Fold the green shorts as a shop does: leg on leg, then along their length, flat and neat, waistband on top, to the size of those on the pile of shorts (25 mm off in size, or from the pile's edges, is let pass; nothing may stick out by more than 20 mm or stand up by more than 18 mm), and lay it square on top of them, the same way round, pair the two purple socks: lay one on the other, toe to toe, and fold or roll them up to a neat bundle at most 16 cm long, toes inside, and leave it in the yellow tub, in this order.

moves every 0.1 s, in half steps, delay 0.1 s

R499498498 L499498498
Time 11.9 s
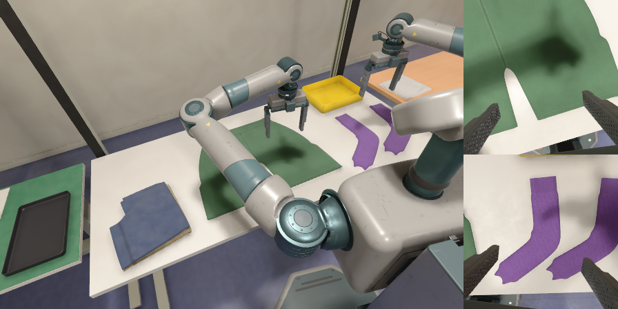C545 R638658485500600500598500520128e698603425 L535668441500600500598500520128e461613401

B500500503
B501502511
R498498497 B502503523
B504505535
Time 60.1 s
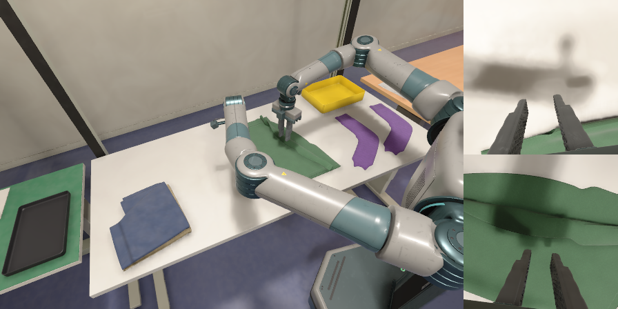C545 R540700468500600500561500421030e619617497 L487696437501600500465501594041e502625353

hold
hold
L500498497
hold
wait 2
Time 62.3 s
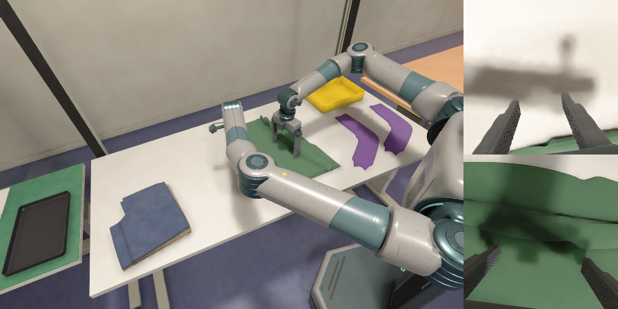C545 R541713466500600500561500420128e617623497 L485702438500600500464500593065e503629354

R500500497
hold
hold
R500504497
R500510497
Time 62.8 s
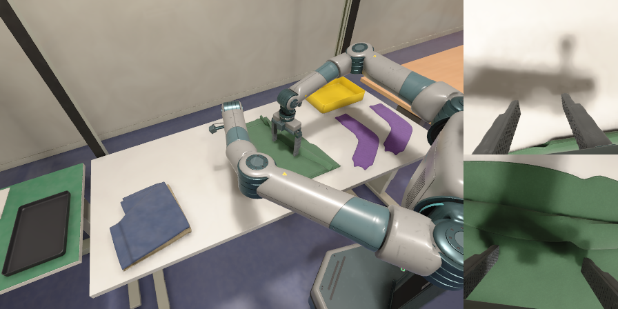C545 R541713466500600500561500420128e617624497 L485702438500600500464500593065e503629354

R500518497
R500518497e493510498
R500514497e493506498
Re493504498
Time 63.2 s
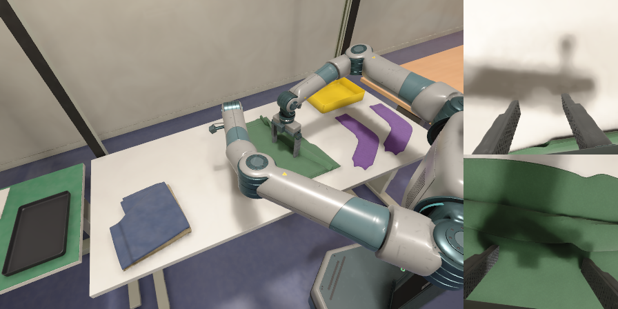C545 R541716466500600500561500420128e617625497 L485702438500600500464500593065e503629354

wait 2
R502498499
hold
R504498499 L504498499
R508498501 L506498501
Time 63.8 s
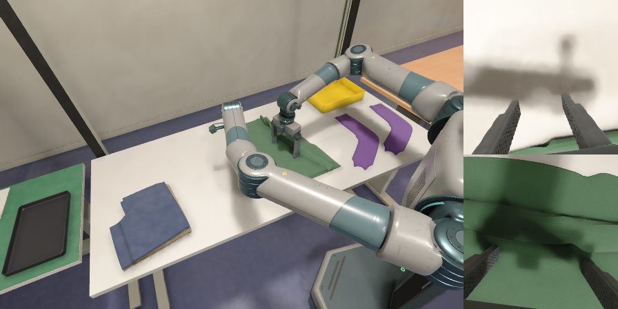C545 R541717466500600500561500420128e617625497 L485702438500600500464500593065e503629354

R515498506 L514500505
R522498513 L519504508
R530498517 L525506514
R534498519 L526506515
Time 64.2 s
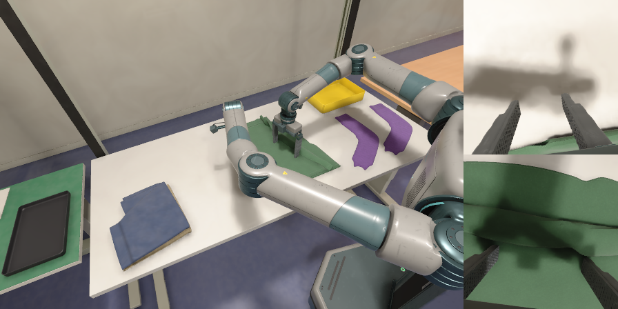C545 R543717467500600500561500420128e619625498 L486702439500600500464500593065e503629355

R536498521 L529506516
R536496521 L529506516
R537496522 L529506516
R537498522 L529506516
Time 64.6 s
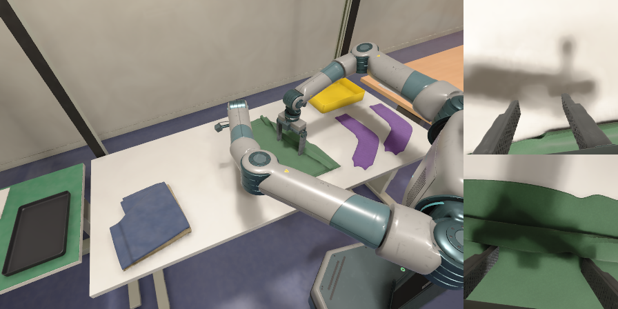C545 R548717471500600500561500420128e624625500 L491704442500600500464500593065e505629358

R537498520 L529506516
R537498520 L529506516
R533498518e528494507 L525504514
R525498514e525496506 L520502510
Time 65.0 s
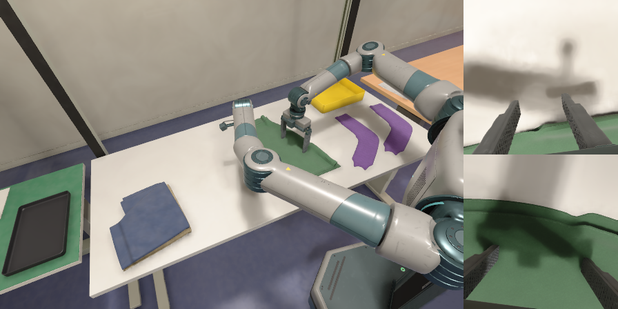C545 R555717475500600500561500420128e632625503 L496705445500600500464500593065e507631361

R516496508e515498504 L515500506
Re503500500
R506498501
hold
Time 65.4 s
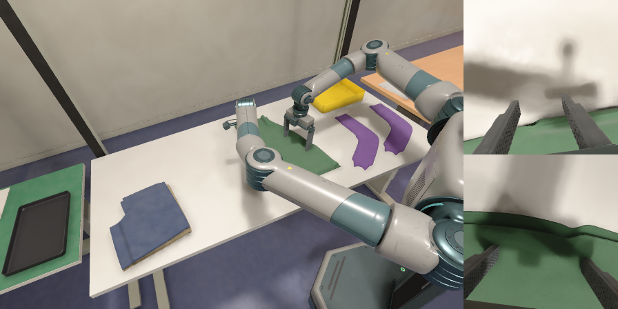C545 R557717476500600500561500420128e634625503 L498706446500600500464500593065e508631362

hold
hold
R505490496500504500494 L508502501
R510484497500508500500 L516504505
R518478497500514500494 L528508511500498500500
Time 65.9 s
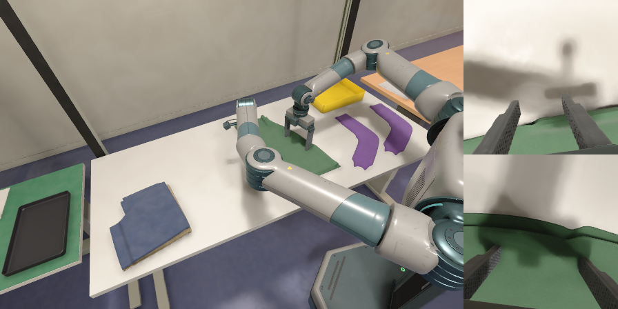C545 R558716477500600500560500420122e635624503 L498706447500600500464500593065e508631362

R524480495500520500500 L538510517
R526484495500522500494 L543514520
R528490494500524500500 L543516520
R526492495500524500494 L543518520
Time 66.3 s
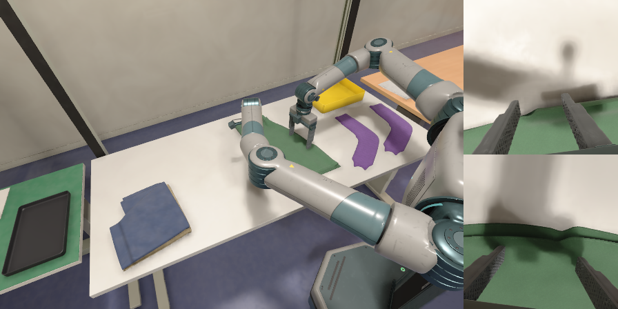C545 R561714476500600500551500414109e638623504 L504708450500600499463500593065e510632365

R526494495500522500500 L542518519
R523496498500520500494 L538516517
R519498498500516500500 L532512513503498500500
R512498499500510500494 L520506507
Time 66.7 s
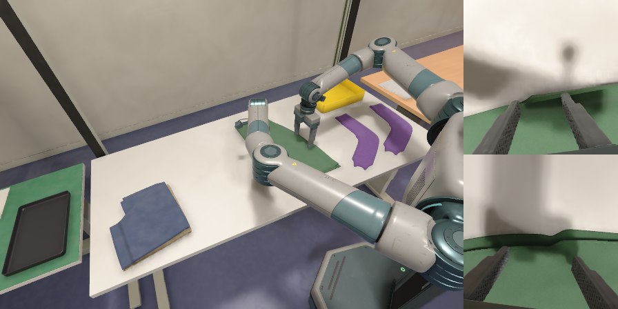C545 R565713476500600500541500409097e642623504 L510711453500600499463501593065e513634368

hold
R502498496500502500494 L504500499500500500500
L502498499
R502498496500500500494
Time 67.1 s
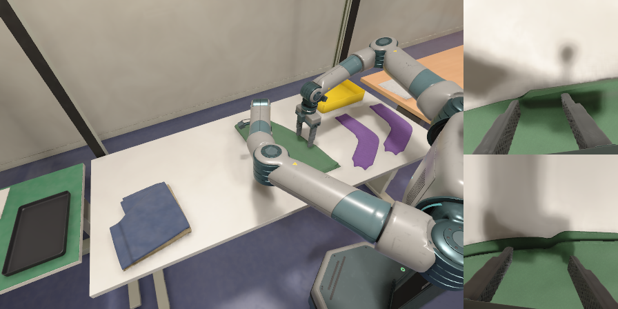C545 R566713476500600500538500407085e643623504 L512712454500600500462500593065e514635369

hold
R502496499500500500494
hold
R500498497502500499494
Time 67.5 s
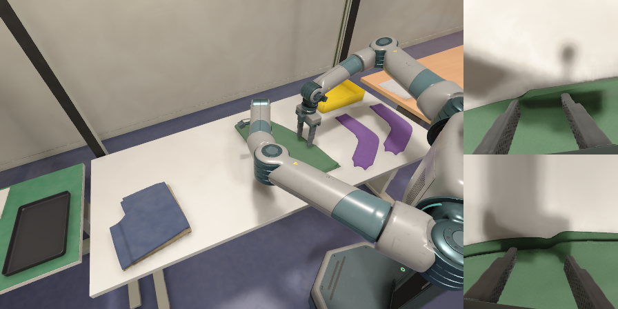C545 R566713476500600500538500407073e643624505 L512712454500600500463500593065e514635369

R500498497
R500498497500500500497
R500502497500500500500 L500502497
R500506497 L500508497
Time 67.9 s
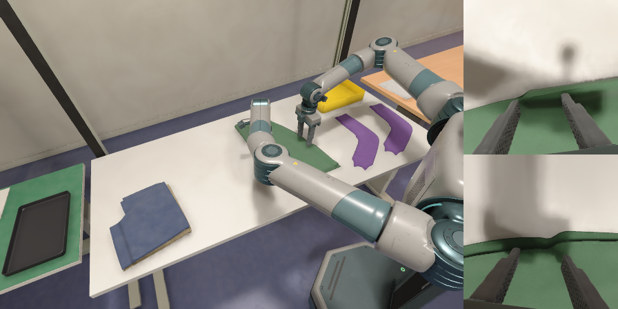C545 R566713476500600500538500407064e643623504 L512712454500600500463500593065e514635369

R500510497 L500514497
R500514497 L500518497
R500514497 L502520496
R500516497 L502520496
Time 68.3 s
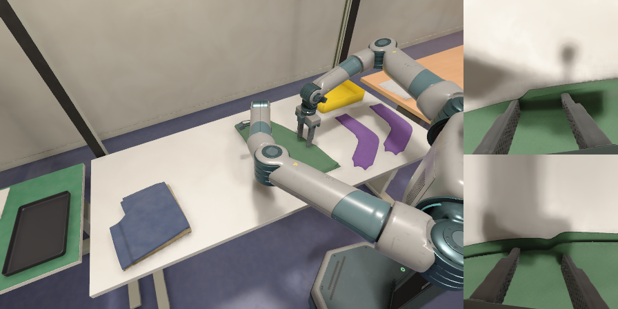C545 R566715476500600500538500407064e643624504 L512714454500600500463500593065e514636369

R499512498 L502518496
R499510498 L502516496
R499506498
hold
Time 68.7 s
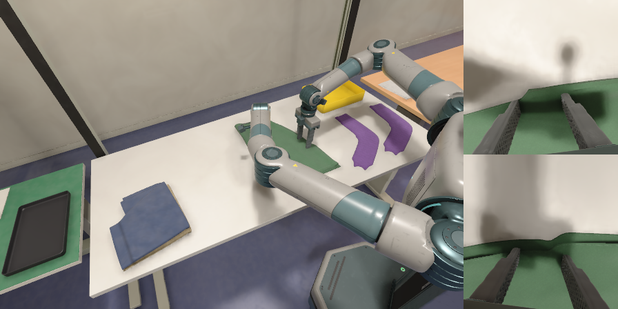C545 R566718476500600500538500407064e642626504 L512717454500600500463500593065e515638369

hold
R500500497500500500494 L500502497500500500494
hold
R500500497500500500494 L500502497500500500494
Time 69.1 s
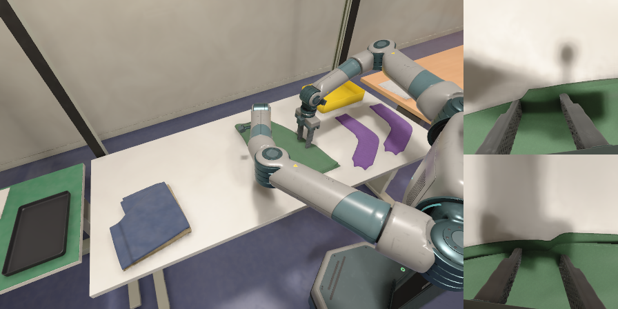C545 R566718476500600500538500407059e642626504 L512717454500600500463499593059e515638369

hold
R500500497500500500494 L502502496499500498494
hold
R502500499500500500494 L502502496499500498494
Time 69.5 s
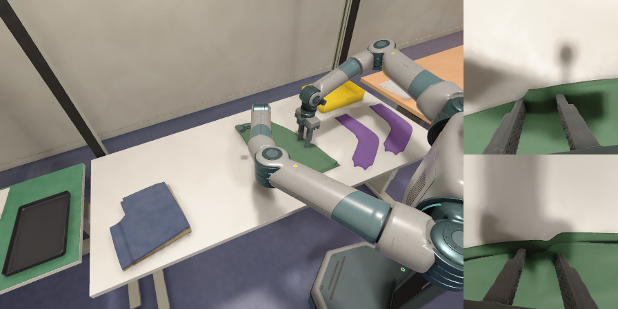C545 R566718476500600500538500407047e642626504 L512717454499600501463499593049e514638369

hold
R502500499501500502495 L501502494500500500494
hold
L501500494500500500497
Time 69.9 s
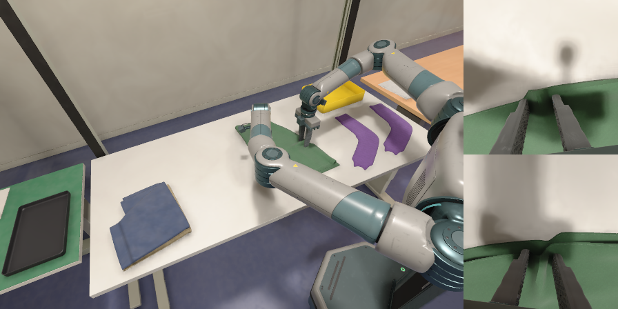C545 R566718476500600500538500407036e642626504 L512718454500600500463499593037e515638369

hold
L500500497
hold
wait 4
R502500499502500499490 L500500497499500498490
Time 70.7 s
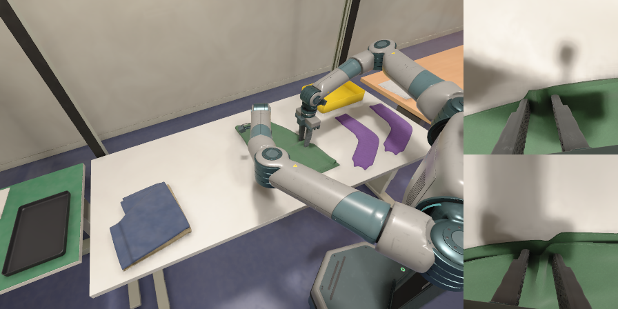C545 R566718476499600500538500407036e643626505 L512717454500600500463499593035e514638369

R502500499502500499490 L500500497499500498490
R500500497502500499490 L500500497500500500490
R500500497500500500490 L500500497500500500490
R500500497500500500492 L500502497500500500492
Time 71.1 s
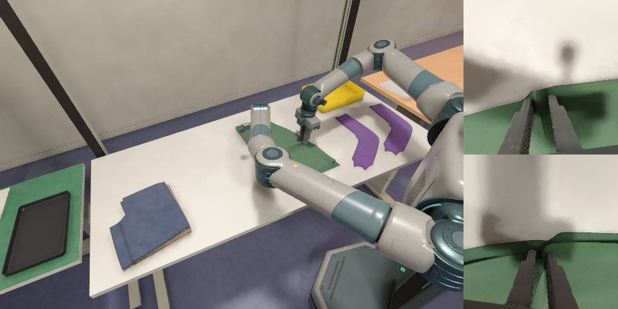C545 R566718476500600500538500407016e642626504 L512717454500600500463500593016e515638369

R502500499500500500492 L502504496500500500492
R502500499500500500494 L502504496500500500495
L502504496500500500495
hold
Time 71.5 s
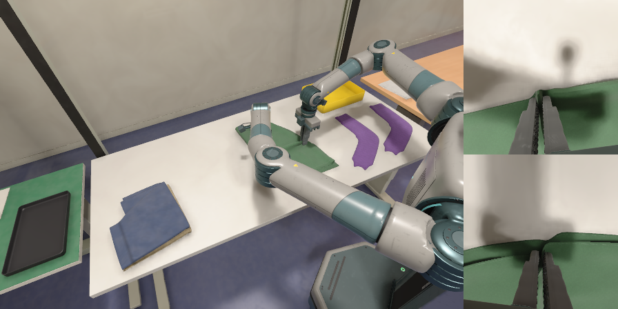C545 R566718476499600500538500407004e642626505 L512717454500600500463500593008e515638369

hold
hold
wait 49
R502500499499500498540 L500502497
R502500499499500498540
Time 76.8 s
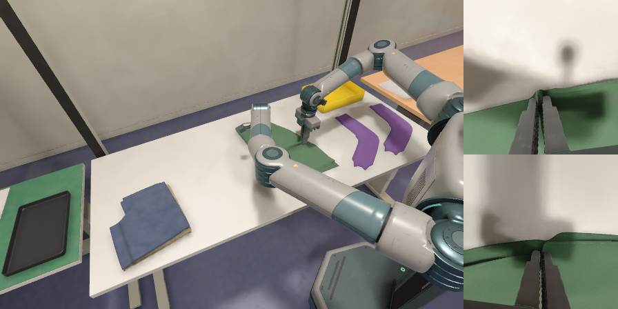C545 R566718476499600500538500407006e642626505 L512717454500600500463500593008e515638369

R500500497502500499540 L500500497
R500500497502500499519 L502498496
hold
R500500497500500500500 L500496497
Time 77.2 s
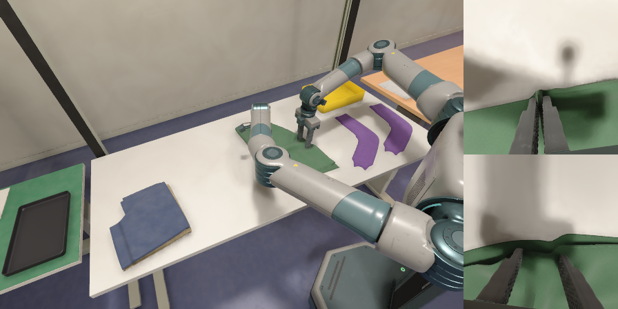C545 R566718476500600500538500407056e642626504 L512717454500600500463500593008e515638370

L500494497
hold
L500494497
L500494497
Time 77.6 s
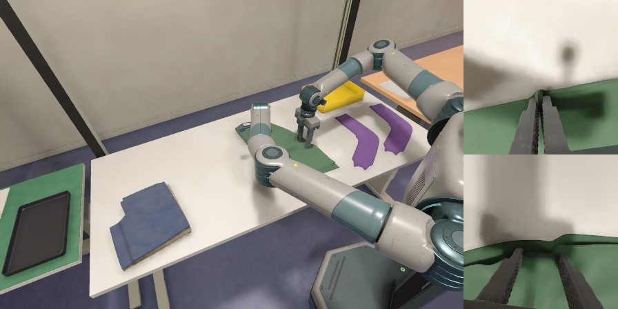C545 R566718476500600500538500407056e642626504 L512716454500600500463500593008e515638369

L500492497
hold
hold
hold
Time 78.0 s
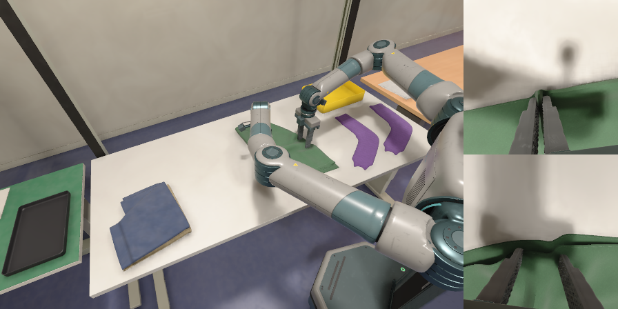C545 R566718476500600500538500407056e642626504 L512716454500600500463500593008e515637369

hold
R502494496500498503512
R503488498499496506500
R504484499496492511500
R507482500492488513500e545496506
R507484500490482517500
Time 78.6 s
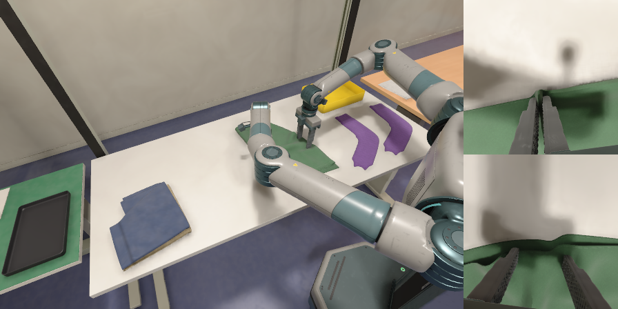C545 R566717476498600499539500408068e645626505 L512716454500600500463500593008e515637369

R510488500489480518500
R511494502489478518500
R514496502489478518500
R515496504488478521500
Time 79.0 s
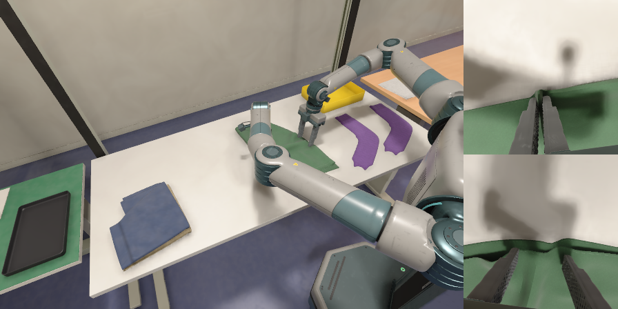C545 R567715477489599493548499412068e654626506 L512716454500600500463500593008e515637369

R515494504488478521500
R515494504490482517500
R512496503492486513500
R508498501
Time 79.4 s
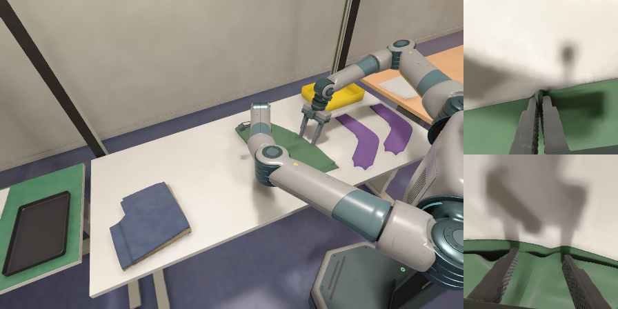C545 R570715477479597485559500419068e664628506 L512716454500600500463500593008e515637369

R504498499498496504500
hold
hold
hold
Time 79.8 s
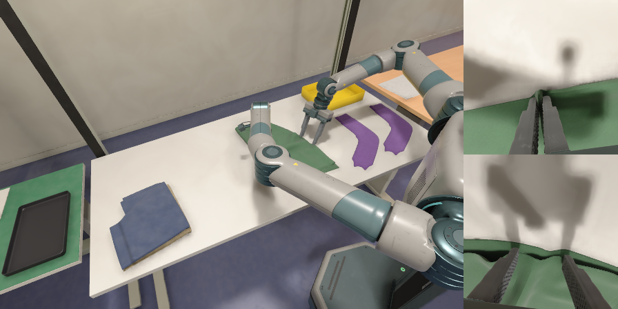C545 R571715478477596482562500421068e668629505 L512716454500600500463500593008e515637369

R500502497
R500506497
R499512498
R498514497
R498514497
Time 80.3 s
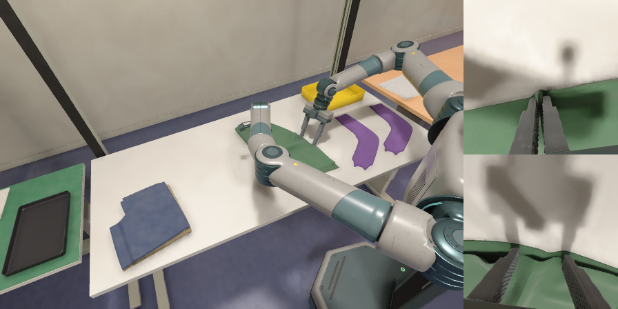C545 R571716478477596482562500421068e667629505 L512716454500600500463500593008e515637369

R499512496
hold
R500504497
hold
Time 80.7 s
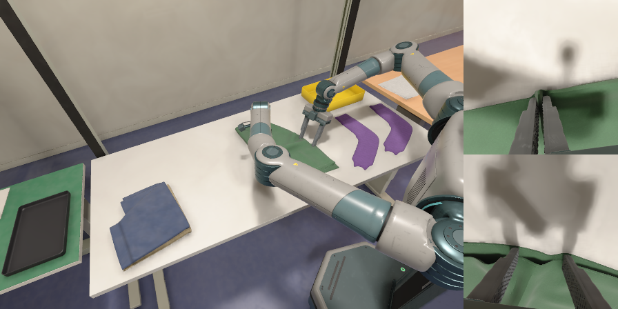C545 R570718478477596482562501421068e667630505 L512716454500600500463500593008e515637369

hold
R500502497500500500490
R500502497500500500490
R500502497500500500490
R500502497500500500490
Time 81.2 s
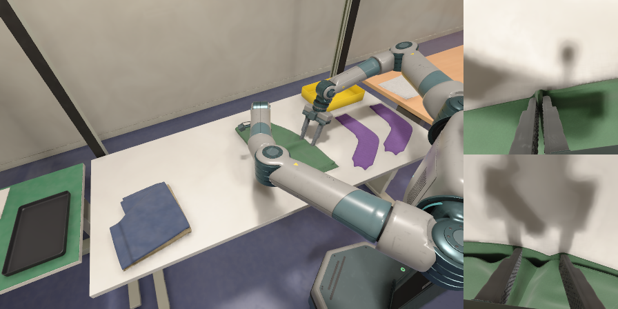C545 R570718478477596482562500421058e666630505 L512716454500600500463500593008e515637369

R500502497500500500490
hold
hold
R503502498500500500490
hold
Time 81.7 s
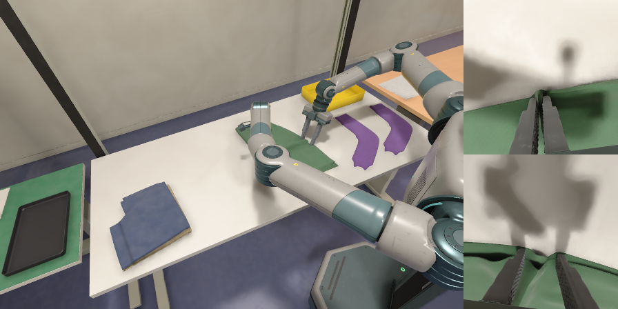C545 R570718478477596482562500421038e666630505 L512716454500600500463500593008e515637369

hold
hold
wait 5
R503502498502500499490
R503502498502500499490
